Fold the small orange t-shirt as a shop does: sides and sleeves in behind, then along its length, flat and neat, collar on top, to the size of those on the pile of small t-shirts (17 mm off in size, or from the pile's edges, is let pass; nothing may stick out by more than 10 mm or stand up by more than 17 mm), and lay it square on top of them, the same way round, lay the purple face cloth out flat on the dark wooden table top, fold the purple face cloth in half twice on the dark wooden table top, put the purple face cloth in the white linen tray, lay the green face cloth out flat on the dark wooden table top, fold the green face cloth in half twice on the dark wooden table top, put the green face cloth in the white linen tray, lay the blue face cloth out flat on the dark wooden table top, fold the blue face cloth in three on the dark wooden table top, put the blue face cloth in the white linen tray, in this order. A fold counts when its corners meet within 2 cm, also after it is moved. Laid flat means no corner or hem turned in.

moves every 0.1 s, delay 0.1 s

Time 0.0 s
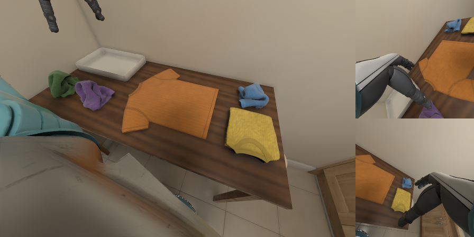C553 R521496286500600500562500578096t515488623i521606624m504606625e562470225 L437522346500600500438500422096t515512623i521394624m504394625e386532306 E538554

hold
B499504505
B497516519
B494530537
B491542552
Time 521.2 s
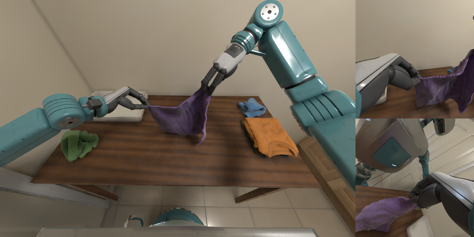C548 R527556328465594497436473428000t512546622i522551624m503556625e588549298 L471572331574567512498519402000t514456622i522448625m504450623e377565262 E500549

R506507497507487500500e504491500 L502483495503498514500
R505506496507487500500e504491499 L502483495503498515500
R505508496507487500500e505491499 L502485494503497515500
R505507497507487501500e504491500 L502486495503497514500
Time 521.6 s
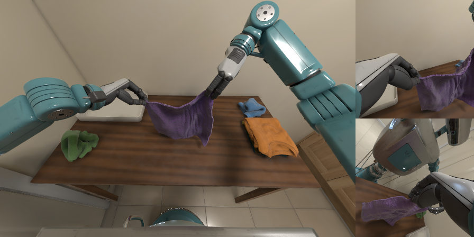C548 R529558327466594499449481416000t512547622i522551624m503556625e589547297 L471566330560578516498522402000t515456622i522448625m504450623e379562269 E500549

R504507498506488500500e502492500 L502488496503497512500
R503504498504491500500e501493500 L501490497502498510500
R501503499502495500500e501496500 L501494498501499506500
R501501500501498500500
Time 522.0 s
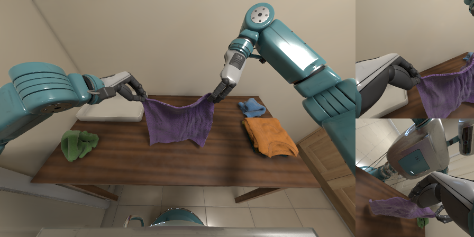C548 R531561326465594501465488407000t512547622i522551624m503556625e591543297 L471561328544587523498526403000t515456622i522448625m504451623e385558278 E500549

L500500500
L500500500500500500500
hold
L500500500
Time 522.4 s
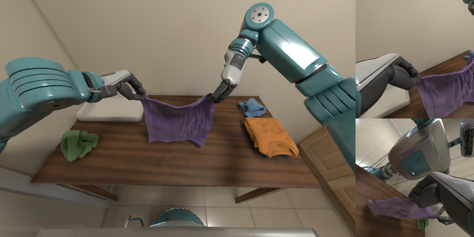C548 R531561326465594501465488407000t512547622i522551624m503556625e591543297 L471561328543587523498526403000t515456622i522448625m504451623e385558278 E500549

hold
hold
hold
hold
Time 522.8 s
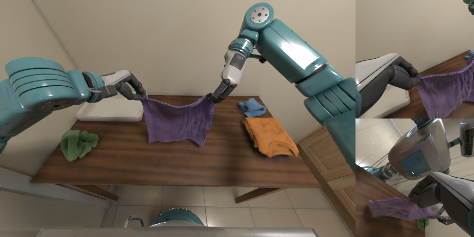C548 R531561326465594501465488407000t512547622i522551624m503556625e591543297 L471561328543587523498526403000t515456622i522448625m504451623e385558278 E500549

hold
hold
hold
hold
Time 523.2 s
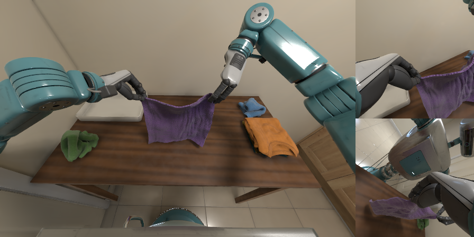C548 R531561326465594501465488407000t512547622i522551624m503556625e591543297 L471561328543587523498526403000t515456622i522448625m504451623e385558278 E500549

hold
hold
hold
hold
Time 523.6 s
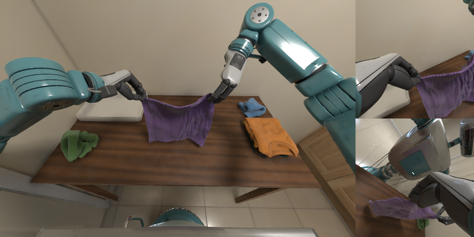C548 R531561326465594501465488407000t512547622i522551624m503556625e591543297 L471561328543587523498526403000t515456622i522448625m504451623e385558278 E500549

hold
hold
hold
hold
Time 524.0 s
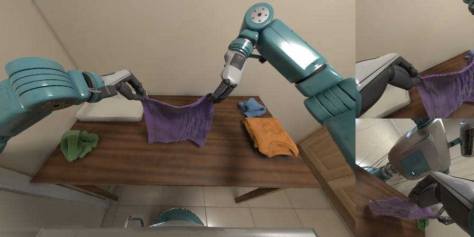C548 R531561326465594501465488407000t512547622i522551624m503556625e591543297 L471561328543587523498526403000t515456622i522448625m504451623e385558278 E500549

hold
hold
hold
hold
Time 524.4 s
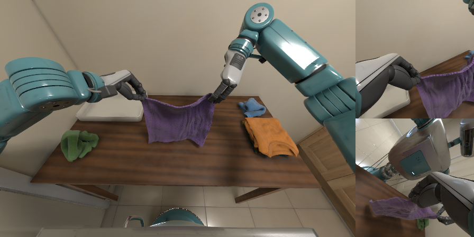C548 R531561326465594501465488407000t512547622i522551624m503556625e591543297 L471561328543587523498526403000t515456622i522448625m504451623e385558278 E500549

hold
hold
B496500500
B485500500
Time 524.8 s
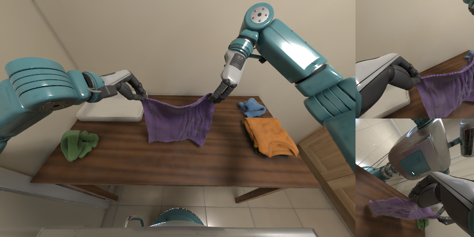C548 R531561325465594501465488407000t512547622i522551624m503556625e591543297 L471561328543587522498526403000t515456622i522448625m504451622e385558278 E500549

B471500499
B457500499
B447500499
B442500499
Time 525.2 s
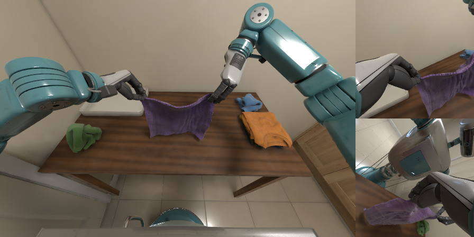C548 R531561326465594501465488407000t512547622i522551624m503556625e590543297 L471561328543587522498526403000t515456622i522448625m504451622e385558278 E500549

B440501498
B443501498
B449500499
B459500500
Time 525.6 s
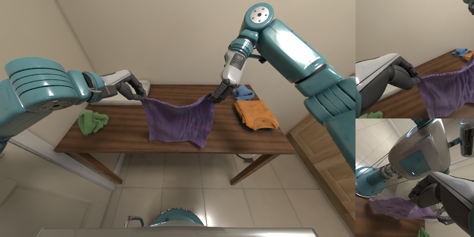C548 R531561326465594501465488407000t512547622i522551624m503556625e591543300 L471561328543587523498526404000t515456622i522448625m504451622e385558281 E500549

R500501502 B472500500
B487500499
hold
hold
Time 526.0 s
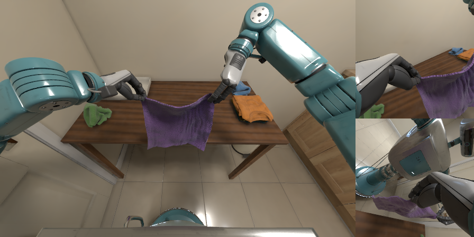C548 R531561326465594501465489407000t512547622i522551624m503556625e591543297 L471561328543587523498526403000t515456622i522448625m504451622e385558278 E500549

hold
hold
hold
hold
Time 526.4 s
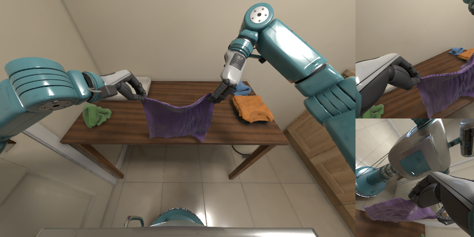C548 R531561326465594501465488407000t512547622i522551624m503556625e591543297 L471561328543587523498526403000t515456622i522448625m504451622e385558278 E500549

hold
hold
hold
hold
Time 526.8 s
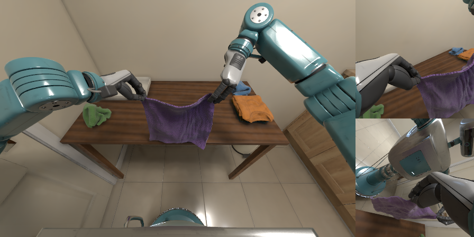C548 R531561326465594501465488407000t512547622i522551624m503556625e590543297 L471561328543587523498526403000t515456622i522448625m504451622e385558278 E500549

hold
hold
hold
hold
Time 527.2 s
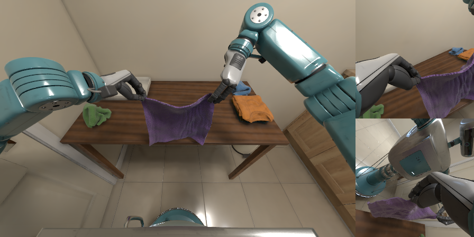C548 R531561326465594501465488407000t512547622i522551624m503556625e591543297 L471561328543587523498526403000t515456622i522448625m504451622e385558278 E500549

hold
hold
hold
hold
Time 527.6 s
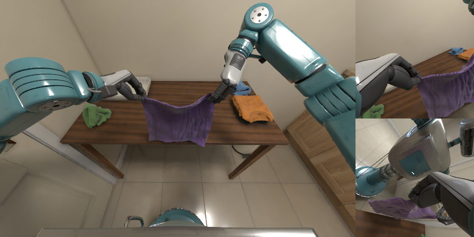C548 R531561326465594501465488407000t512547622i522551624m503556625e591543297 L471561328543587523498526403000t515456622i522448625m504451622e385558278 E500549

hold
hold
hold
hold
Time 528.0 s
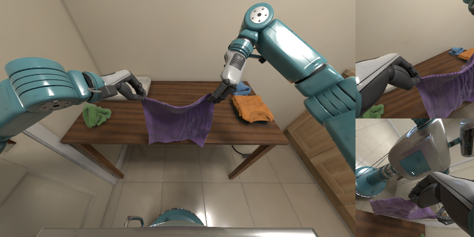C548 R531561326465594501465488407000t512547622i522551624m503556625e591543297 L471561328543587523498526403000t515456622i522448625m504451622e385558278 E500549

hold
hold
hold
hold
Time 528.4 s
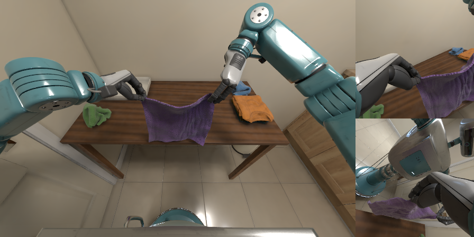C548 R531561326465594501465488407000t512547622i522551624m503556625e591543297 L471561328543587523498526403000t515456622i522448625m504451622e385558278 E500549

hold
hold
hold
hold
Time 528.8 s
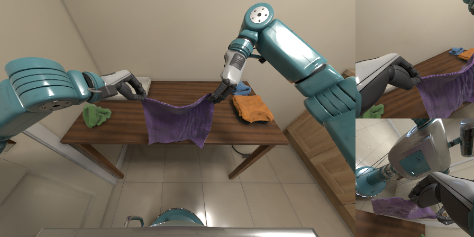C548 R531561326465594501465488407000t512547622i522551624m503556625e591543297 L471561328543587523498526403000t515456622i522448625m504451622e385558278 E500549

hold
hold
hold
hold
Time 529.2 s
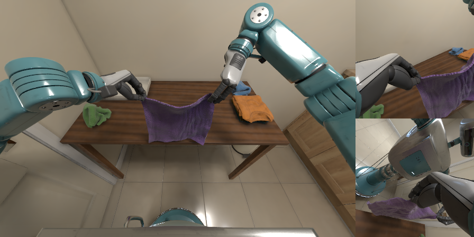C548 R531561326465594501465488407000t512547622i522551624m503556625e591543297 L471561328543587523498526403000t515456622i522448625m504451622e385558278 E500549

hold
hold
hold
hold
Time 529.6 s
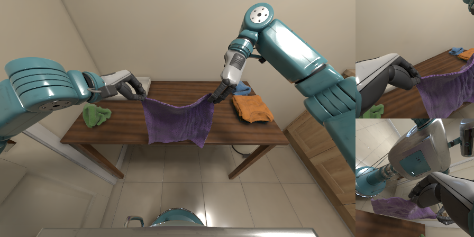C548 R531561326465594501465488407000t512547622i522551624m503556625e591543297 L471561328543587523498526403000t515456622i522448625m504451622e385558278 E500549

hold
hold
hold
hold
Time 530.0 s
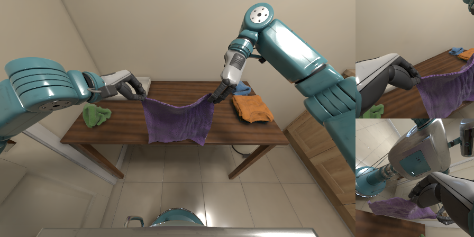C548 R531561326465594501465488407000t512547622i522551624m503556625e591543297 L471561328543587523498526403000t515456622i522448625m504451622e385558278 E500549

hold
R501501494e507498497 L499501493497500500500
R501503488e513497494 L499504486493500501500
R502507483500499500500e515501493 L498508481489499502500
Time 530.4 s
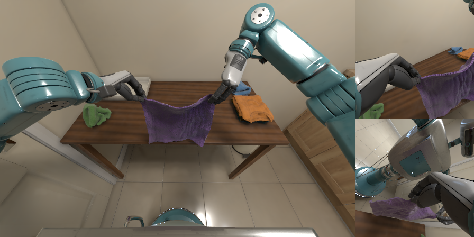C548 R531562323465594501465488407000t512547622i522551624m503556625e593542296 L470562325543589518498521402000t515455622i522448625m504451623e385557278 E500549

R502512483e514507492 L498512480487499502500
R502519488499499500500e510511493 L498517487488499502500
R502523494 L499523494491500502500
R501528497 L499529498493500502500
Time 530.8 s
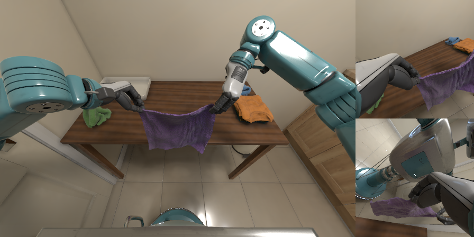C548 R532569318465594500466488407000t512547622i522551624m503556625e598546293 L470569319540592505498506400000t515455622i522448625m504451623e385558278 E500549

R501533499 L499533499494500501500
R501535499 L499535500494500501500
R501536499 L499536501494500502500
R501534500500499499500e501513497 L499534501493500502500
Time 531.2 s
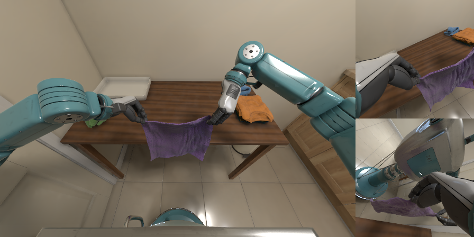C548 R532583318465594500466488407000t512547622i522551624m503556625e599554291 L469583319538593496498497400000t515455622i522448625m504451623e384563275 E500549

R501533501500498499500e499510498 L500532502492500501500
R500532503501497499500 L500532503492500501500
R500531503501497498500 L500532505492500501500
R500532504500497498500 L500532506492500501500
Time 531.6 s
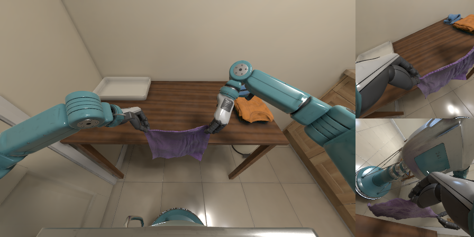C548 R532597318467594499469489406000t512547622i522551624m503556625e597558291 L469597319536592485498485401000t515455622i522448625m504451623e386568273 E500549

R500531506500497498500 L499532507492500501500
R500531507500497498500 L499532508492500501500
R500530507 L500530508492500501500
R500525506500498499500 L500525507493500501500
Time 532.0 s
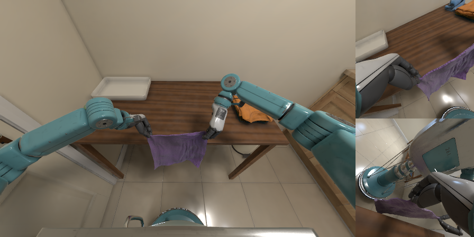C548 R532610321469595498472489405000t512547622i522551624m503556625e592563291 L469610322535590474498473404000t514455622i522448625m504451623e389572274 E500549

R500518505 L500518505495500501500
R500509503 L500509503
R500503501501499499500 L500503501
hold
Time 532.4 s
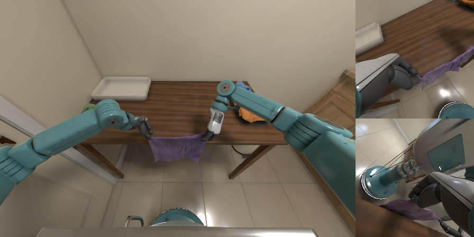C548 R532615322469595497474489404000t512547622i522551624m503556625e590565292 L469615323534589470498469405000t514455622i522448625m504451623e391574274 E500549

hold
hold
hold
hold
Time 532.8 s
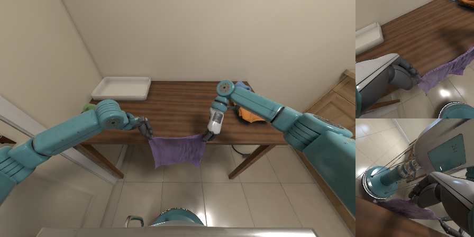C548 R532615322470595498474489404000t512547622i522551624m503556625e590565292 L469615323534589471498469405000t514455622i522448625m504451623e391574274 E500549

L500499501
hold
hold
hold
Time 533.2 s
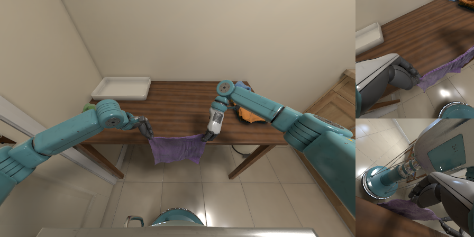C548 R532615322470595498474489404000t512547622i522551624m503556625e590565292 L469615324534589471498469405000t514455622i522448625m504451623e391574275 E500549

hold
hold
hold
hold
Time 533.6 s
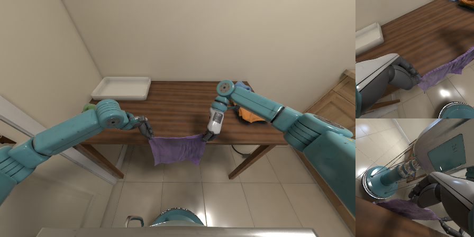C548 R532615322470595498474489404000t512547622i522551624m503556625e590565292 L469615324534589471498469405000t514455622i522448625m504451623e391574275 E500549

hold
hold
hold
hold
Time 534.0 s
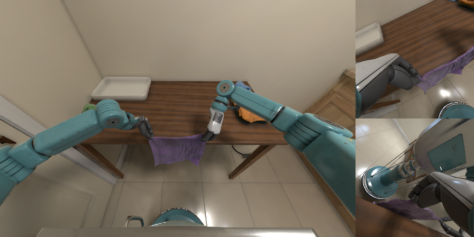C548 R532615322470595498474489404000t512547622i522551624m503556625e590565292 L469615324534589471498469405000t514455622i522448625m504451623e391574275 E500549

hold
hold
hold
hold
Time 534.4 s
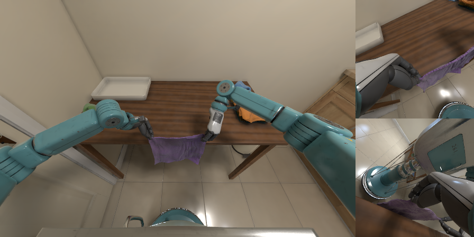C548 R532615322470595498474489404000t512547622i522551624m503556625e590565292 L469615324534589471498469405000t514455622i522448625m504451623e391574275 E500549

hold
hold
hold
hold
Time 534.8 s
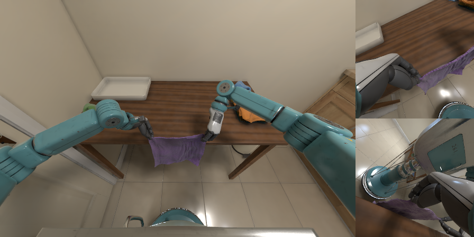C548 R532615322470595498474489404000t512547622i522551624m503556625e590565292 L469615324534589471498469405000t514455622i522448625m504451623e391574275 E500549

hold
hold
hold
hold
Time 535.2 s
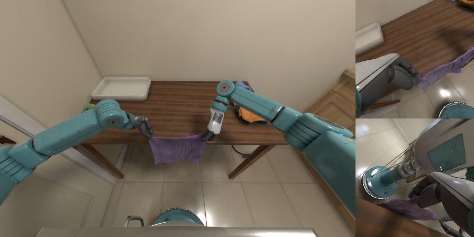C548 R532615322470595498474489404000t512547622i522551624m503556625e590565292 L469615324534589471498469405000t514455622i522448625m504451623e391574275 E500549

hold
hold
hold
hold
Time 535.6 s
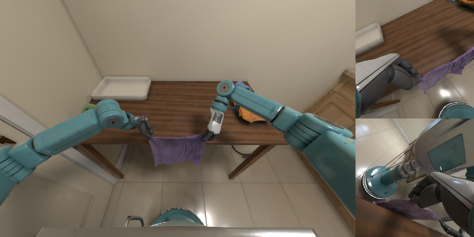C548 R532615322470595498474489404000t512547622i522551624m503556625e590565292 L469615324534589471498469405000t514455622i522448625m504451623e391574275 E500549

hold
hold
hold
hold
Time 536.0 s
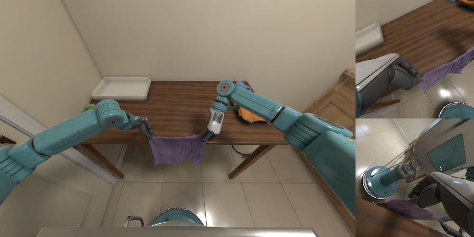C548 R532615322470595498474489404000t512547622i522551624m503556625e590565292 L469615324534589471498469405000t514455622i522448625m504451623e391574275 E500549

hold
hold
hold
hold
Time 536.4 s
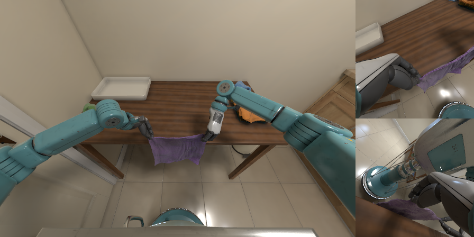C548 R532615322470595498474489404000t512547622i522551624m503556625e590565292 L469615324534589471498469405000t514455622i522448625m504451623e391574275 E500549

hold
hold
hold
B501500500
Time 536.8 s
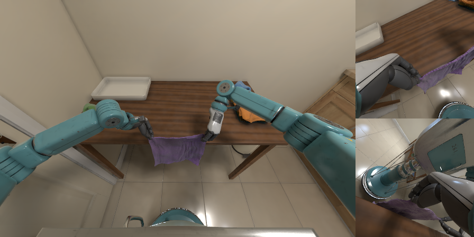C548 R532615322470595498474489404000t512547622i522551624m503556625e590565292 L469615324534589471498469405000t514455622i522448625m504451623e391574275 E500549

B507500500
B518500500
B530500499
R500502502499500500500 B542500499
